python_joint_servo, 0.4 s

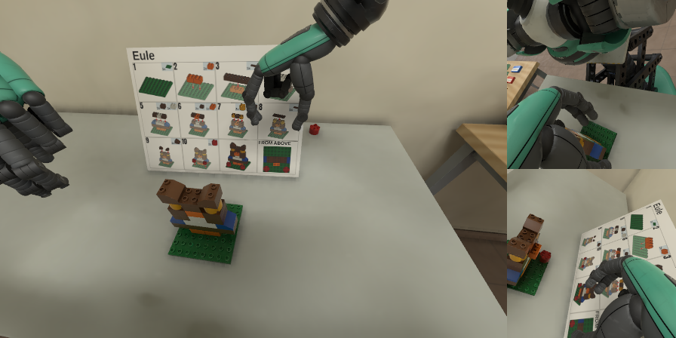R joints 125 36 -89 97 121 -64 -15, 502 17 200, -11 3 -99, 22 98 1, 57, tips 15 11 124, 24 82 125, 6 82 125, -9 40 65, -21 39 59. L joints 124 84 -78 114 144 -113 -80, 340 299 223, 0 -1 -100, 64 77 -1, 54, tips 15 -12 124, 24 -81 125, 6 -81 125, -10 -40 66, -21 -39 60. Torso joints 116. Base. Head 8 30. Camera 222 12 381, 66 12 -74, 13 -99 -4
right.servo_j([2.190, 0.623, -1.560, 1.689, 2.116, -1.118, -0.265])
right.gripper.move(0.057)
right.move_thumb(0.015, 0.011, 0.124)
right.move_index(0.024, 0.082, 0.125)
right.move_middle(0.006, 0.082, 0.125)
right.move_ring(-0.009, 0.040, 0.065)
right.move_little(-0.021, 0.039, 0.059)
left.servo_j([2.157, 1.463, -1.366, 1.983, 2.516, -1.967, -1.397])
left.gripper.move(0.054)
left.move_thumb(0.015, -0.012, 0.124)
left.move_index(0.024, -0.081, 0.125)
left.move_middle(0.006, -0.081, 0.125)
left.move_ring(-0.010, -0.040, 0.066)
left.move_little(-0.021, -0.039, 0.060)
torso.move(0.116)
base.move(0.000, 0.000, 0.000)
head.move(0.137, 0.528)

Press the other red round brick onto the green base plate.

right.servo_j([2.220, 0.826, -1.619, 1.702, 2.045, -1.111, -0.178])
right.gripper.move(0.056)
right.move_middle(0.006, 0.083, 0.125)
right.move_ring(-0.010, 0.039, 0.065)
left.servo_j([2.157, 1.462, -1.366, 1.983, 2.515, -1.968, -1.397])
head.move(0.136, 0.528)
